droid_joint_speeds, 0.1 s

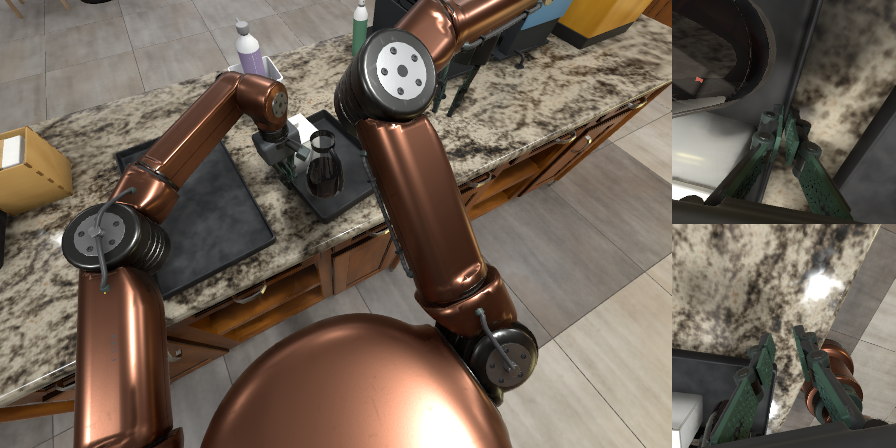R joints 134 23 106 87 55 92 -25, 557 -551 191, -1 0 -100, -82 -57 1, 26. L joints 109 18 -75 50 -81 92 -115, 639 -136 36, 1 -4 -100, -17 98 -4, 5. Torso joints 262. Camera 165 -31 642, 42 -23 -88, -47 -88 0

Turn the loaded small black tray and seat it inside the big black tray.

[0.05, -0.24, 0.22, 0.00, 0.08, -0.06, -0.34, 0.81, -0.12, 0.26, 0.04, 0.15, -0.01, -0.05, -0.40, 1.00, 0.000]
